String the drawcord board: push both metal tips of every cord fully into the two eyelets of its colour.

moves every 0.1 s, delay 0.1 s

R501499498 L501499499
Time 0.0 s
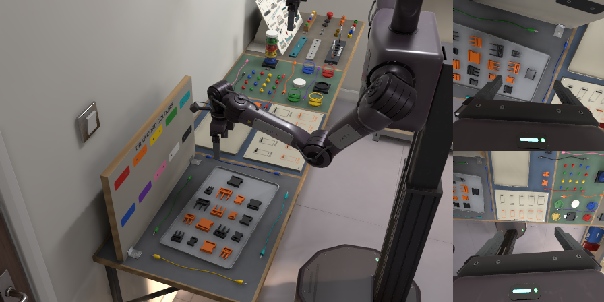C540 R565713683500600500524500597110e641638689 L500787599500600500524500597110e575755555

B500503499
R501499499 B501512497
B502524495
R500498494 L500500495 B503535492
B504544490
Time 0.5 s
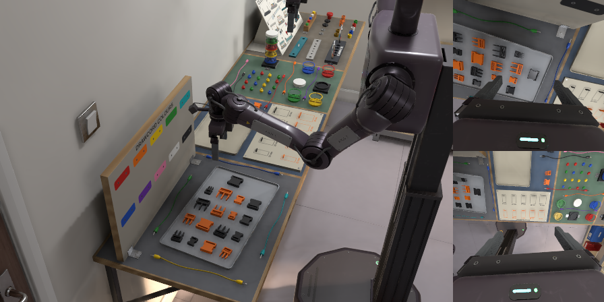C540 R564714676500600500526500597110e640638680 L497787593500600499526501597110e572755547

B505552488
B506559486
B507563485
B507564485
B506563485
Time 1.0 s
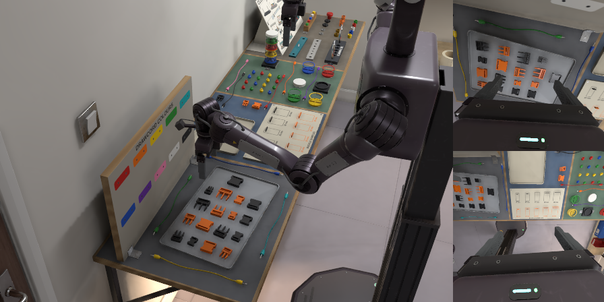C540 R558713649500600500531500595110e634638649 L486787570500600500531500595110e558755520

B505560486
B505555487
B505548489
B504540491
B503531493
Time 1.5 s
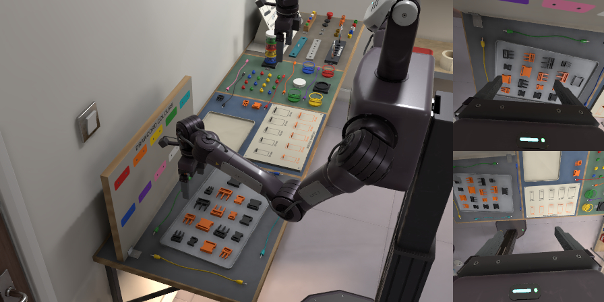C540 R551713624500600500535499594110e627638622 L476787549500600500535500594110e546755497

B502520495
B501508498
hold
hold
hold
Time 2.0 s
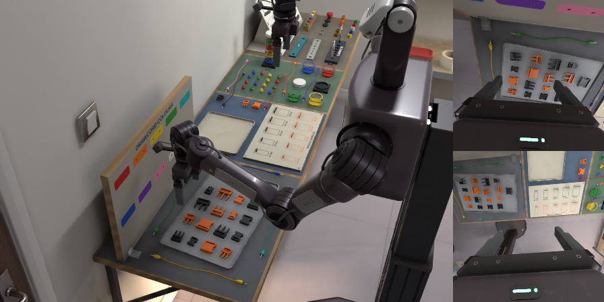C540 R550714622500600500536500593110e626638618 L474787546500600500536500593110e543755493

hold
hold
hold
hold
hold
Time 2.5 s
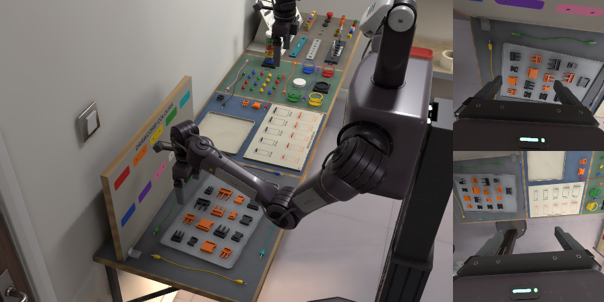C540 R549713621500600500536500593110e626638617 L474787546500600500536500593110e543755493

hold
hold
L498500496501499501500
L493501492501496503500
L487502486502492507500
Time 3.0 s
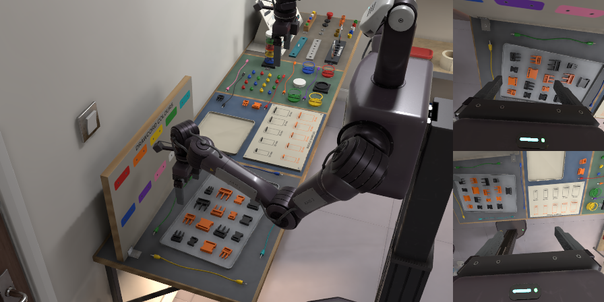C540 R549713621500600500536500593110e626638617 L472787545498600500534500594110e543756492

L481502480504488511500
L476501474506484515500
L472497469509482518500
L472492467511482520500
L475486467513483522500e506509457
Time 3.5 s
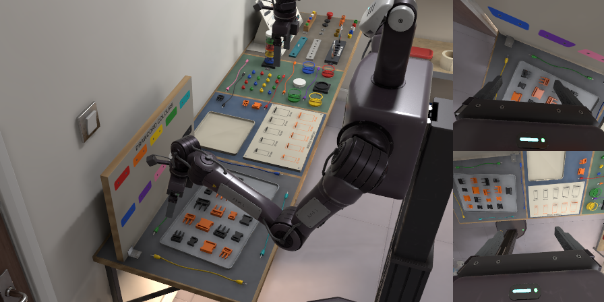C540 R549713621500600500536500593110e626638617 L458787531468594509505492600110e546762475

L482479470516485522500e507506451
L491473475518490521500e510503447
L497469479514498520500e509499446
L500468478505508519500e504492447
L502468479497515518500e500486450
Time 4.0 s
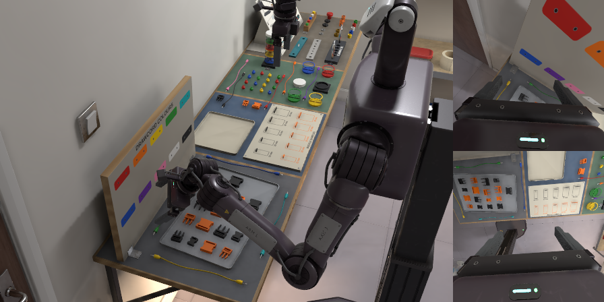C540 R550713621500600500536500593110e626638618 L453772518434570527504468595110e550763446

L507470484494518517500e499482453
L514473490492520515500e499480456
L520477495492520513500e499479461
L524482499492519510500e499478466
L527487502492518508500e499478471
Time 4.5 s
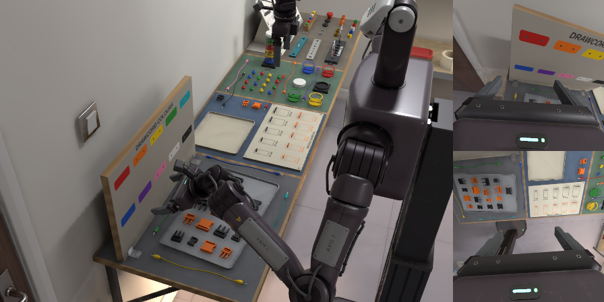C540 R549713621500600500536500593110e625638617 L461759513430556544545487589110e549752422

L526490503493516506500e499480476
L523494503494513504500e499483482
L518497503496510503500e499487487
L513498502497507502500e498491492
L508499500
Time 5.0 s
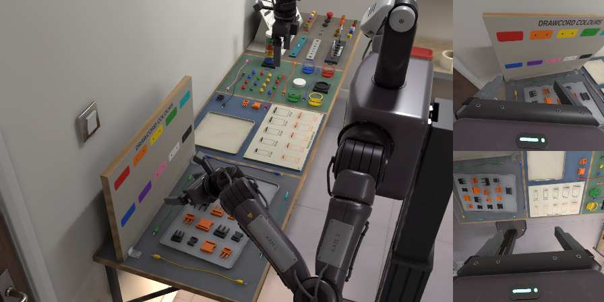C540 R549713621500600500536500593110e625638617 L472756515437556553564500577110e549743412

L503499499500501500500
hold
hold
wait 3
L502499499
hold
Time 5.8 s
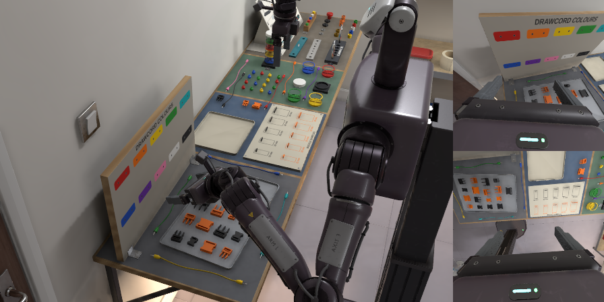C540 R549713621500600500536500593110e625638617 L473755515437556554565500576110e549742411

L501499499
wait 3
R501501500
R500503503500498502500
R499506506500497503500
R498510508499496504500
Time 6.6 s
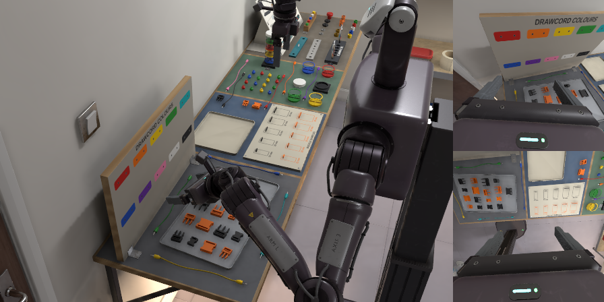C540 R549714622499600500534500594110e626640619 L473755514437556554565500576110e549742411

R497513509499495506500e505516515
R496516511499494507500e508521518
R494520511500493508500e508523518
R492523510500493509500e509527519
R490524509500493511500e510531519
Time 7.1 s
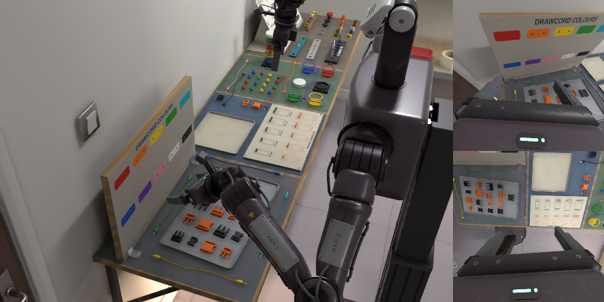C540 R546724628486599498523505597110e631652628 L473755515437556554565500576110e549742411

R488526507500492512500e510535519
R486528504501492513500e509539518
R483530500501492513500e508543517
R481529495501493514500e506546514
R480528492501494514500e506549512
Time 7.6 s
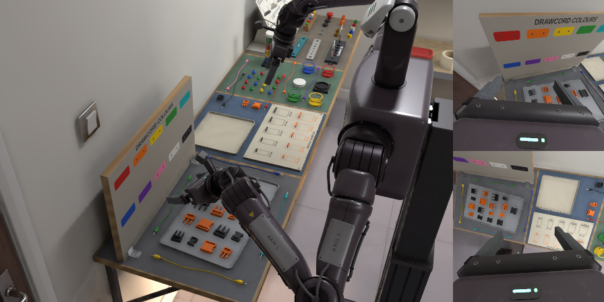C540 R537740631465593495507508599110e637674637 L473755515437556554565500576110e549742411

R478526487501494515500
R477524483502495515500
R477521479502496514500e499550500
R478517476502497514500e499551498
R478513474501499513500e495552494
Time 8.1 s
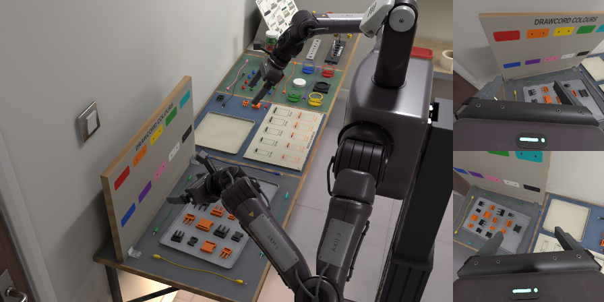C540 R524753622441581493495505600110e638703640 L473756515437556554565500576110e549743412

R479510472501500512500e493549491
R480506471501500511500e491546489
R482503472501500510500e491543487
R484500473501501509500e490539486 L501499499
R486498474501501508500e489535485
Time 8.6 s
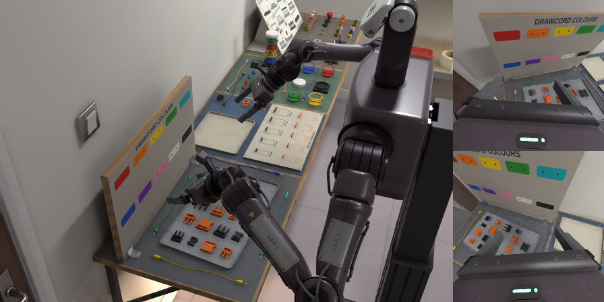C540 R512758608426567495494501600110e633727633 L473755515437556554565500576110e549742411

R488496476500501507500e489530485
R491496479500502505500e490526485
R493496482500502504500e491521487
R495495486500501503500e492516489
R497496489500500502500e494513491
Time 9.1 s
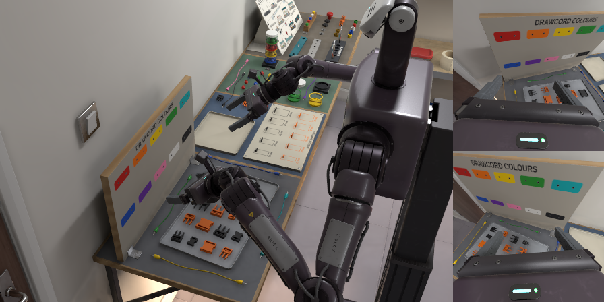C540 R505756596419559498497500600110e629740626 L473755514437556554565500576110e550742411

R498497493500500502500e496509494
hold
R501499499
hold
hold
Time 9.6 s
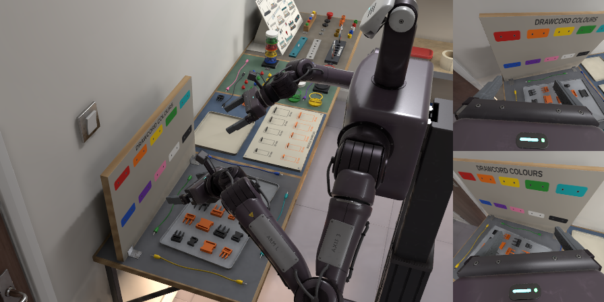C540 R504755594418557498497500600110e628742625 L473755514437556554565500576110e549742411

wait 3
R502499499
hold
hold
R500506504500502499460 L501506499499504499460
R499513510500503498460 L500515499498508498460
R497523516500505497460 L498527499497513497460
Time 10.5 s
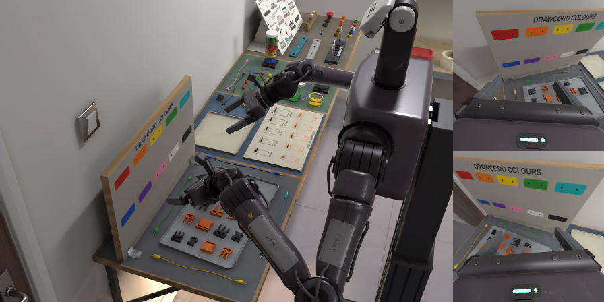C540 R504758596419558500500500600110e628743624 L473759514441558557569500572105e549742411

R495532522500507496500 L497537499495518496460
R494537526500508496500 L497542497494521496465
R494539527500508496460 L497544497494522496500
R495540527499508495460 L498544497493522496500
R495539527499508495460 L498544496493522496500
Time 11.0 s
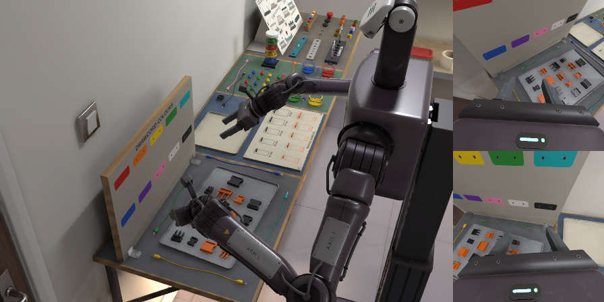C540 R501779610425565510514500599059e629746621 L470782513470568567592500540055e543741414

R494538528500509495465 L497543496493521497500
R494539527500509495500 L497539496493519498500
R495538527499508496500 L499528496495515499500
R495538527499508496500 L500518497497510500500
R496537525499508496500 L501508498
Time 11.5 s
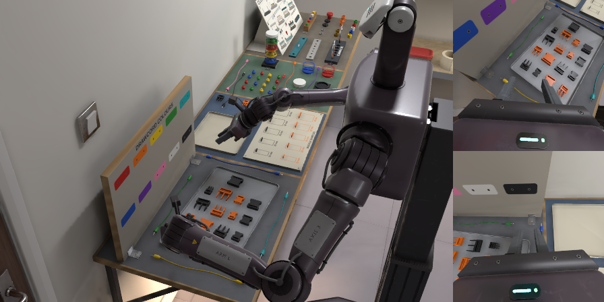C540 R497801625434572520529500596024e623750617 L469800512494576565600500509055e533741423

R496533523499507496500 L502502500499501500500
R497524517499505497500
R498515511499504498500
R500507505
R501502501
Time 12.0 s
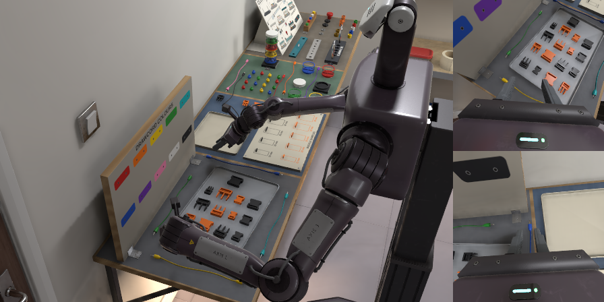C540 R495813634439576525538500593024e617753615 L469801512495576565600500508055e532741423

Re497498502
L501499499
hold
hold
R497504502500498501500
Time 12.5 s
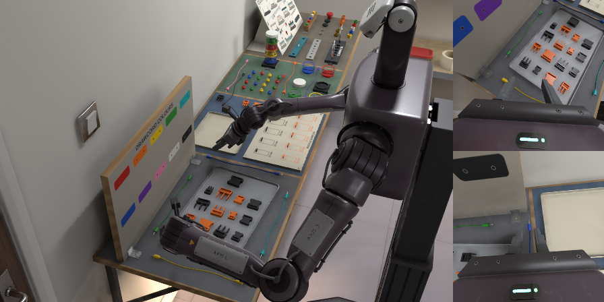C540 R496813634439576525538500593024e617752616 L469801512495576565600500508055e532741423

R493511504500496501500
R489520506501494501500
R486526507501492502500
R488525506501493502500
R493519503500495502500
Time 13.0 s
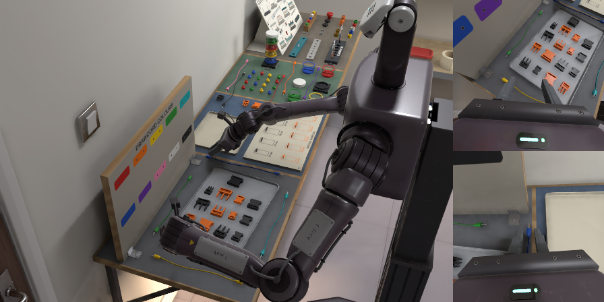C540 R489824637435574518527500596024e609753614 L469801512495576565600500508055e532741423

R498511501
R501505500500500500476
R502502500
hold
hold
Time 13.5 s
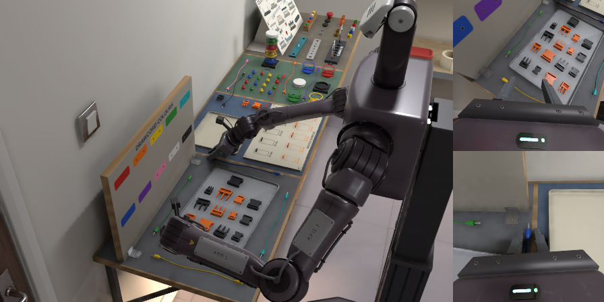C540 R488828637434573517525500597022e607754613 L469801511495576565600500508055e532741423

hold
hold
R501499499
R502494499
R503486499
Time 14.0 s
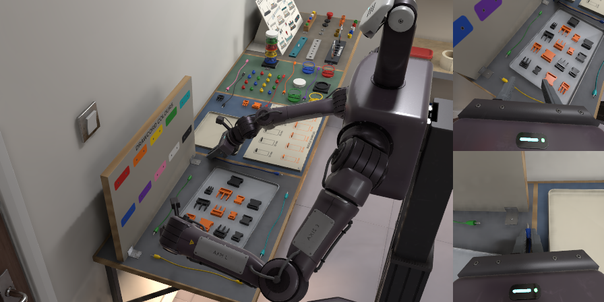C540 R489827637434574517525500597010e608753614 L469801512495576565600500508055e532741423

R505474500
R508465498500499501500
R509457498500498502500
R510453497501497502500
R511450497501497503500e517486516
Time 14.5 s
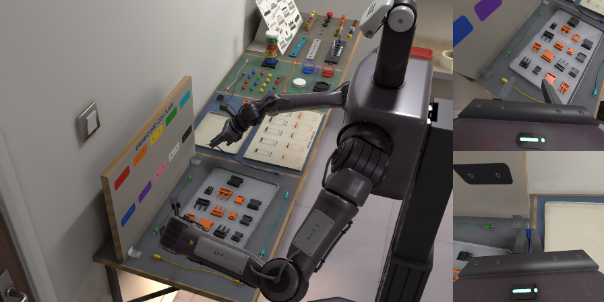C540 R492807636433572516523500597010e617749619 L469801512495576565600500508055e532741423

R511449496500497504500e516484516
R511449496500496504500
R512448496501496504500
R512448495501496504500
R511448495500496504500
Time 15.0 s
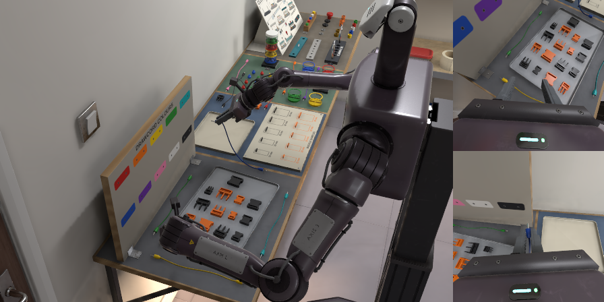C540 R498779634426567513517500599010e626740627 L469801512495576565600500508055e532741423

R510448492500496504500
R509449488500496504500
R507451483500496504500
R505454478500496503500
R500465473500497502500
